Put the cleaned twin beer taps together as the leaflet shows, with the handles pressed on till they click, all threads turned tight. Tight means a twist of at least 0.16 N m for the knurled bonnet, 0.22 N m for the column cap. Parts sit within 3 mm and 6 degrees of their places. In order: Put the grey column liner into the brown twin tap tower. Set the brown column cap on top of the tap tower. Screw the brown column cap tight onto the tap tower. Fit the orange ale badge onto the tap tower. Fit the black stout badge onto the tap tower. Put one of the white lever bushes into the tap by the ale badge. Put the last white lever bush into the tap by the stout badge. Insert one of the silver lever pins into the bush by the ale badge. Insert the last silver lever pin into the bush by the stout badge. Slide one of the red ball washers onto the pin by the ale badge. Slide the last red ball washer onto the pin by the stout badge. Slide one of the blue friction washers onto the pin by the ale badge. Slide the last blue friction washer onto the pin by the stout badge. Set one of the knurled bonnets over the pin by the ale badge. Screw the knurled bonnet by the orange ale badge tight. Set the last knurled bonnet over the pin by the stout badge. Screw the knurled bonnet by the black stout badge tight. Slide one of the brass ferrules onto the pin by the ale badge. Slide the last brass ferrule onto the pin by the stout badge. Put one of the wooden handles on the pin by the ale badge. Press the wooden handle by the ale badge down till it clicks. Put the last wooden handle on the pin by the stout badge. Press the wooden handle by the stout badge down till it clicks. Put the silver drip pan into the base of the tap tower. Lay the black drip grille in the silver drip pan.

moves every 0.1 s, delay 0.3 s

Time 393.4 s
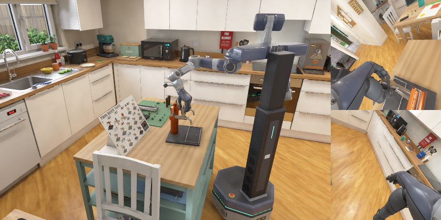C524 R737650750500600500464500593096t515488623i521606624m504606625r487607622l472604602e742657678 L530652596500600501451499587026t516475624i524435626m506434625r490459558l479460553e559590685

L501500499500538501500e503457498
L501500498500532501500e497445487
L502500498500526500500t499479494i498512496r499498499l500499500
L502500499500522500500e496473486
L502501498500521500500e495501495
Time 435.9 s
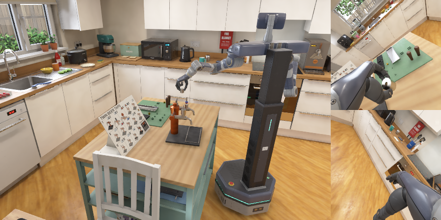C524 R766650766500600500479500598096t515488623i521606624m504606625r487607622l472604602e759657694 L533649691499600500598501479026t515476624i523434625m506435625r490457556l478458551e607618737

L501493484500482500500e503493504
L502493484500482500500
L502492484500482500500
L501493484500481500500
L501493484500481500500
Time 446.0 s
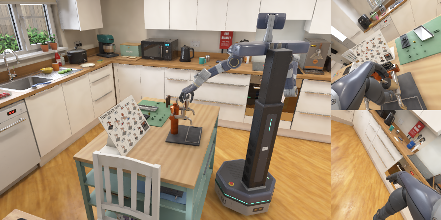C524 R766650766500600500479500598096t515488623i521606624m504606625r487607622l472604602e760657694 L539652632500600501600500501041t516482624i523426626m507425626r490460563l479461558e572628698

L501499500500449500500
L501499499499450500500
L500499498499452500500
L500500498500453499500
L500499498500453499500
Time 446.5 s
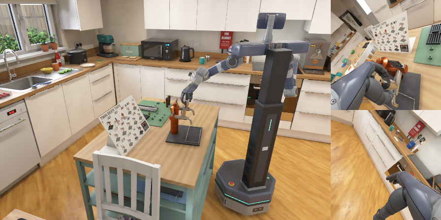C524 R766650766500600500479500598096t515488623i521606624m504606625r487607622l472604602e759656694 L539652633500600501567500574041t515482624i523426626m507425626r490460566l478461559e583625718

L500499498499453500500
L500500498499451500500
L500500499500449500500
L501499499500448500500e470482477
L501499498500449500500
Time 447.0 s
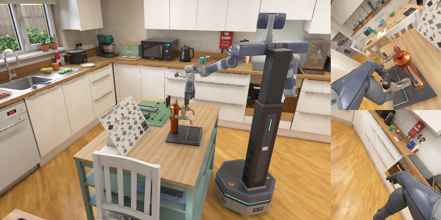C524 R766650766500600500479500598096t515488623i521606624m504606625r487607622l472604602e759656694 L539652632500600500493500600041t515482624i523426626m507425626r490460566l478461559e580619720

L501499498500449500500e468477467
L501500499500449500500e467463466
L501500499500449500500e469449464
L501499499500456500500e476452464
L501498499500475500500
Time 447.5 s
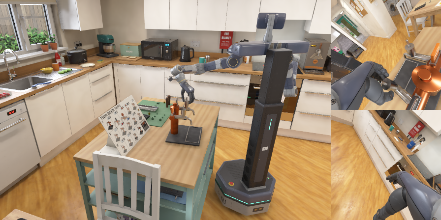C524 R766650766500600500479500598096t515488623i521606624m504606625r487607622l472604602e759656694 L539652632500600500413500549041t515482624i523426626m507425626r490460566l478461559e564605704

L501499500
hold
hold
L501500499
hold
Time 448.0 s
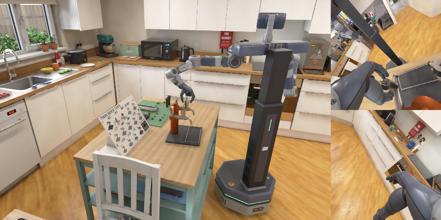C524 R766650766500600500479500598096t515488623i521606624m504606625r487607622l472604602e759656694 L539651632501600500400501500041t515482624i523426626m507425626r490460566l478461559e558593694

L501501498
R501500499 Le499496499
hold
L501499499
hold
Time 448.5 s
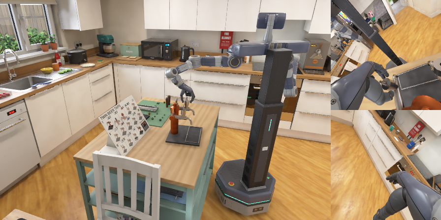C524 R766650766500600500479500598096t515488623i521606624m504606625r487607622l472604602e759656694 L539652632501600500400501500041t515482624i523426626m507425626r490460566l478461559e558592694

Lt500499500i501502500m499502500
Lt500495500i501505500m499506500
Li500505500
Li500506500m500506500
Lt499497500i500506500m500506500
Lt499501500i500506500m500505500
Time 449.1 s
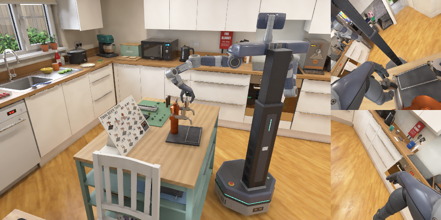C524 R766650766500600500479500598096t515488623i521606624m504606625r487607622l472604602e760657694 L539652632500600500400500500036t516479624i524429626m506429626r490460566l478461559e557592694

Li500506499m500501499
Lt500495499i499503499m500503498
Lt501486497i499505498m500506497r500499498l501500498
Lt501484497i499507498m500508498r500500497
Li499508498m500508498l501500497
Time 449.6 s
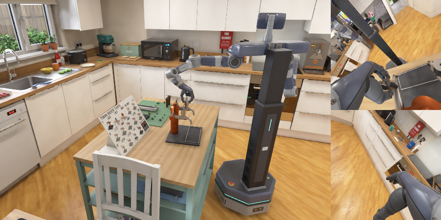C524 R766650766500600500479500598096t515488623i521606624m504606625r487607622l472604602e760657694 L539652632500600500400500500029t515478624i524436626m506433625r490460566l478461559e557592694

L501499499500514501500r500500497
L501500499500534501500m500508497r500500497l500500498
L501500499500545500500l500500498e519507541
L500500499500547500500t501483496i498509497m500509497r500500497l500500498
L500500499500547500500t501481495i498510497m500510497l500499498
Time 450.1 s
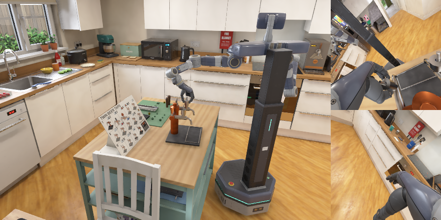C524 R766650766500600500479500598096t515488623i521606624m504606625r487607622l472604602e760657694 L539652632499600500403499525026t515476624i524436625m506434625r490460562l479460556e560594701

L500500499500547500500t500480494m500510496r500499497l500499498e526503536
L501500500500548500500l500499498
L501500500500548500500l500499498e523491527
L501500500500543500500r500499498
L501500500499538500500e509472511
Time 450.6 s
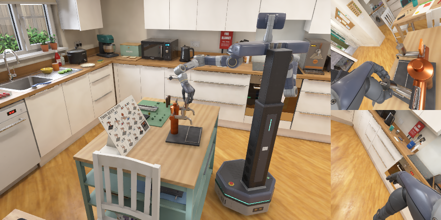C524 R766650766500600500479500598096t515488623i521606624m504606625r487607622l472604602e759656694 L539652632500600501469499595026t516476624i524436625m506435625r490459558l478459553e573596721

L501500500500536500500
L502500500501533500500r499498499
L502500500501529500500e495473493
L502500499500528500500e494500493
L503501499500532500500e493535497
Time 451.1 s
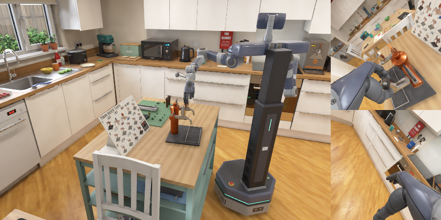C524 R766650766500600500479500598096t515488623i521606624m504606625r487607622l472604602e760657694 L538652632500600500532500595026t516476624i524435625m506434625r490458556l478459551e577581726

L502500499501537501500e490553491
L501500500501541501500t498481495i499512496
L501500499501545500500
L502499499501540501500
L502499499501522501500
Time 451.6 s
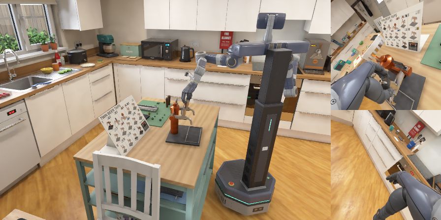C524 R766650766500600500479500598096t515488623i521606624m504606625r487607622l472604602e759656694 L539652633501600499582500557026t517475624i524435625m506434625r490457556l478459551e572595720

hold
hold
hold
Lt499488497i498506498m499507498
Lt500498500i500501500m500501500
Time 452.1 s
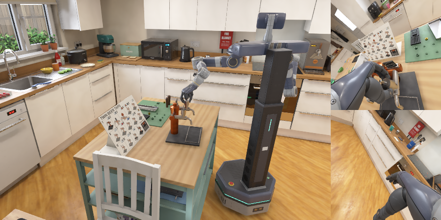C524 R766650766500600500479500598096t515488623i521606624m504606625r487607622l472604602e759656694 L539652633500600499597500523026t516475624i525436625m507434625r490457556l478459551e566599711

Lt500501500i500499500m500499500
Lt500503500i500498500m500498500
Lt500504500i500497500m500497500
Lt500506500i500492500m500493500r500501501l500501501
Lt500503500i499491499r500501502l500501504
L500500499i499494500r500502506l500501503
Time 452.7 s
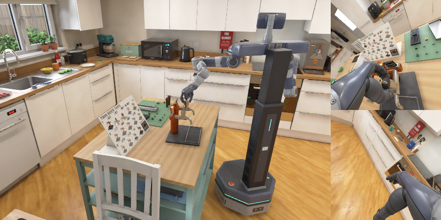C524 R766650766500600500479500598096t515488623i521606624m504606625r487607622l472604602e759656694 L539652633500600499597500523032t516478624i525432626m506431626r490457556l478459551e566599711

Li499498500r500501504l501502504
Lt499500500r500503504l501502503
Lr500501505l501501503
hold
L501499499500493499500l501500502e503494506
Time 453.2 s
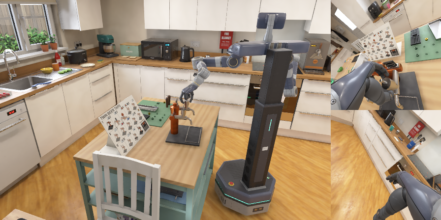C524 R766650766500600500479500598096t515488623i521606624m504606625r487607622l472604602e759656694 L539652632500600500597500523042t516481624i524425625m506425626r490459561l478461556e566599710

L501499498500474499500
L500499499500460500500r500500501e523487533
L501499500500459500500l500500501e523481532
L501499500500462500500e517474521
L500500499500464500500
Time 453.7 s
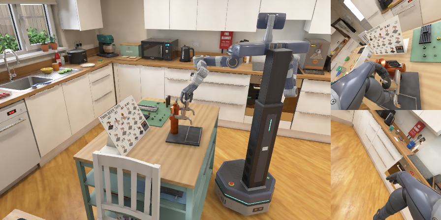C524 R766650766500600500479500598096t515488623i521606624m504606625r487607622l472604602e760657694 L539652632501600500584499555042t515482624i524425625m506425626r490460566l479462559e571596719

L500500498499466500500
L500499498499467500500
L500499499500465500500e503511502
L500500499500463500500
L501500498499461500500e493518491
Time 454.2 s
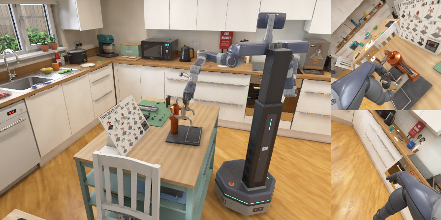C524 R766650766500600500479500598096t515488623i521606624m504606625r487607622l472604602e759656694 L539652632500600501531499595042t515482624i524425625m506425626r490460566l479461560e578589727

L501499498500456499500
L501499498500453500500e479509476
L501500498500452500500
L501500499500452500500e474497466
L501500499500453500500
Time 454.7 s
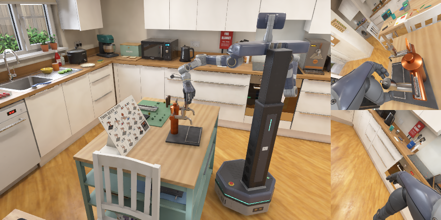C524 R766650766500600500479500598096t515488623i521606624m504606625r487607622l472604602e759656694 L539652632500600500455500589042t515482624i524425625m506425626r490460566l479461560e572597720

L501499499501453501500e475491458
L501499499501452501500
L501500499501460500500e483486462
L501500499501479500500
hold
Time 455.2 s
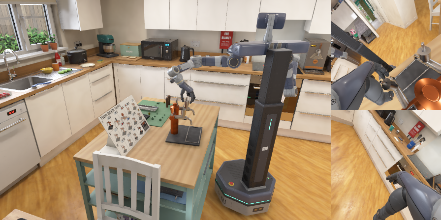C524 R766650766500600500479500598096t515488623i521606624m504606625r487607622l472604602e759656694 L539652632500600500402500519042t515482624i524425625m506425626r490460566l479461560e560594699

hold
L501500500500500501500
hold
Lt500495500i500505500m500506500
hold
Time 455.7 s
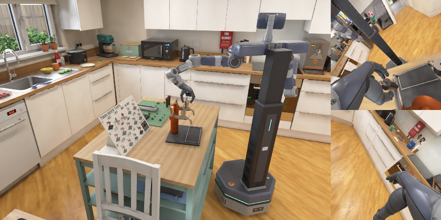C524 R766650766500600500479500598096t515488623i521606624m504606625r487607622l472604602e759656694 L539652633500600500400500500042t515482624i524425625m506425626r490460566l479461560e558591694

L501499499i500505500m500506499
Lt500496500i500505500m500506499
Lt500501500i500505500m500506500
Li500505500
Li500505500m500499500
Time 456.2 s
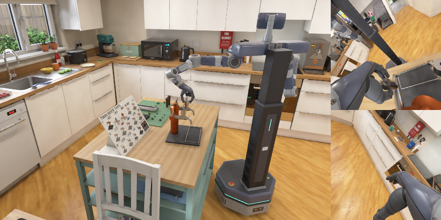C524 R766650766500600500479500598096t515488623i521606624m504606625r487607622l472604602e759656694 L539652632500600500400500500031t515478624i524431625m506432625r490460566l479461560e558591695

Li500506500
Lt500497500i499502500m500503499
Lt501490498i499504498m500507498r500499498l500499498
Lt501489498i498505498m500508498r500500497l501500497
Lt501488498i499506498l501499497
L500500499500507500500t501487497i499507498m499508497r500500497l501499497
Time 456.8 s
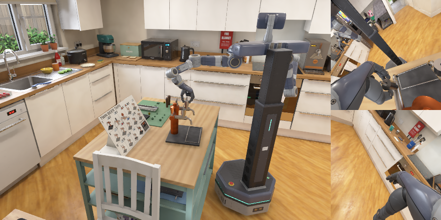C524 R766650766500600500479500598096t515488623i521606624m504606625r487607622l472604602e759656694 L539652632500600500400500500028t515478624i524435626m507434625r490460566l479461559e558591695

L500500499500526500500t501486497i499508498m499509497r500500497e509504523
L500500499500542500500t500485497l500500498
L500500499500547500500t500483496i499509497m500510496r500500497l500500498e522506543
L500500499500548500500t500481495i498510497m500511496l500500498
L500500499500548500500t500480495i498511497r500499497l500499498e526501539
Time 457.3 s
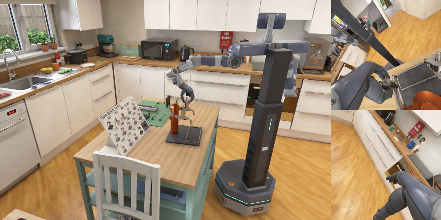C524 R766650766500600500479500598096t515488623i521606624m504606625r487607622l472604602e759656694 L539652632500600500403499526027t516476624i524435625m506435625r490460561l479460555e561593704

L500500499500548500500l500499498
L501500500500548500500i499510497r500499498e524493529
L501500500500546500500
L501500500500541500500e513476515
L501501500499537500500r500499499l500499499e505462505
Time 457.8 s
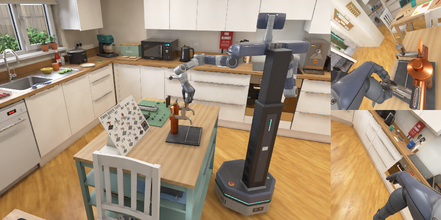C524 R766650766500600500479500598096t515488623i521606624m504606625r487607622l472604602e760657694 L539652632500600501461499592026t515477624i523436625m507435625r490459558l478459552e574593723

L501501500500534500500
L501501500500530500500
L502501500500527500500t500480494r499499499e496479492
L503501500500527500500e495507495
L502501500500531500500e493536498
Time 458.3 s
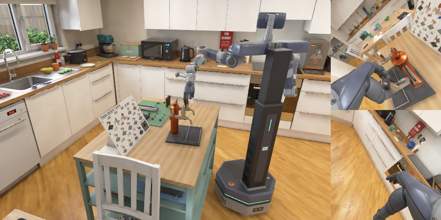C524 R766650766500600500479500598096t515488623i521606624m504606625r487607622l472604602e759656694 L538652632500600501532499595026t515476624i524436625m507435625r490458556l478458551e575574723

Re500500500 L502500500500536500500e489551493
L502500500500541500500
L501500499501545500500
L502500499501536501500
L502500499500518501500e490504484
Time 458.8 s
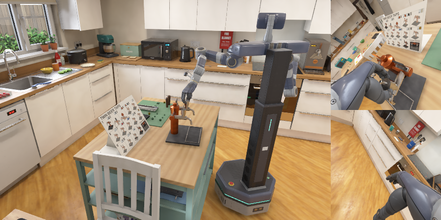C524 R766650766500600500479500598096t515488623i521606624m504606625r487607622l472604602e759656694 L538652633501600499584499554026t515476624i524436625m507434625r490457556l478458551e570589719

hold
hold
Lt499484496i499508498m499510496r500499500
Lt499487497i499507498m499509497
Lt499490498i499505499m499507498
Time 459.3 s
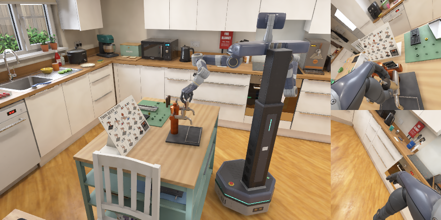C524 R766650766500600500479500598096t515488623i521606624m504606625r487607622l472604602e759656694 L538652633500600499597500523026t515476624i524436625m507435625r490457556l478458551e565593711

Lt500497499i499502499m500502499r500501500
Lt500501500i500499500m501499500r500501500
Lt500502500i500498500m501498500
Lt500503500i500497500m500497500
Lt500504500i500496500m500496500
Lt500505500i500491500m500492500r500502503l500502504
Lt500501500i500493500m500494500r500502506l500501503
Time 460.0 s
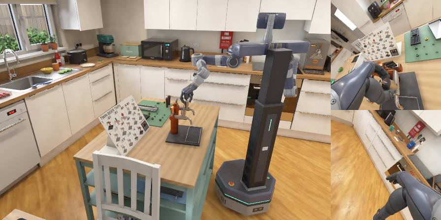C524 R766650766500600500479500598096t515488623i521606624m504606625r487607622l472604602e759656694 L539652633500600499597500523031t515479624i524433626m507432626r490458556l478458551e565593710

Lr500500505l501502506
Lr500500503l501500503
Lr500500502l500500503
L500500499501500500500r500500502l500500502
L501500498501497500500r500500502
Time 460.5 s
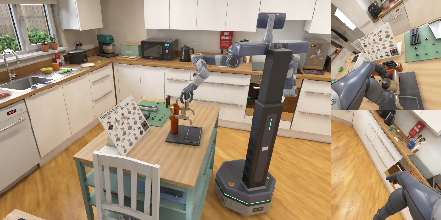C524 R766650766500600500479500598096t515488623i521606624m504606625r487607622l472604602e759656694 L539652633500600499597500523041t515481624i524425625m507425626r490459562l478460556e565593710

L501500498500480500500r500500502
L501500499500462499500r500500502l501500501e522487532
L501499500500459500500
L502499500500462500500r500500502e519474522
L501500499500465499500l500501501
